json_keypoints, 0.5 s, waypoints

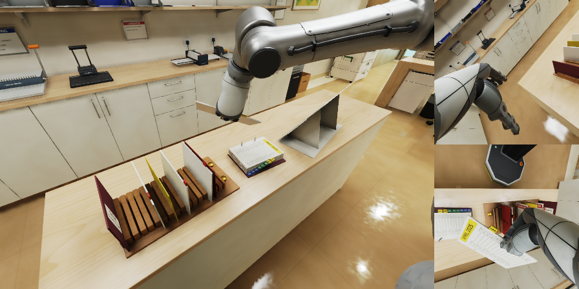R 606 -172 329, 78 -8 -61, -53 42 -73, 0, tips 18 44 133, 18 57 135, 7 49 68, -11 46 60. L 429 499 377, 0 0 -100, -100 -1 0, 104, tips 9 10 133, 25 -112 135, 6 -113 135, -11 -113 131. Base. Head -14 38. Camera 138 -19 587, 76 -19 -62, -24 -97 0
{"right": {"points": [511.5, -162.4, 402.7, 611.0, -176.5, 336.4, 600.4, -168.0, 321.7], "thumb": [17.6, 44.5, 133.4], "index": [17.9, 57.4, 135.3], "middle": [7.0, 48.5, 68.1], "ring": [-10.8, 46.4, 59.9]}, "left": {"points": [429.6, 500.0, 497.5, 367.4, 499.2, 377.6, 491.1, 499.8, 377.3], "thumb": [8.8, 10.0, 133.1], "index": [24.9, -112.4, 134.9], "middle": [6.5, -112.6, 135.3], "ring": [-11.3, -113.2, 131.3]}, "base": [0.0, 0.0, 0.000], "head": [-0.243, 0.662]}

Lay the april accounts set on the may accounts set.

{"right": {"points": [518.7, -321.4, 306.4, 636.3, -312.3, 282.3, 630.5, -309.6, 263.3], "thumb": [21.6, 83.5, 111.5], "index": [26.8, 16.4, 108.3], "middle": [7.0, 48.0, 68.4], "ring": [-10.7, 46.2, 60.2]}, "left": {"points": [429.6, 499.4, 498.0, 367.3, 498.8, 378.2, 491.0, 499.5, 377.8]}}
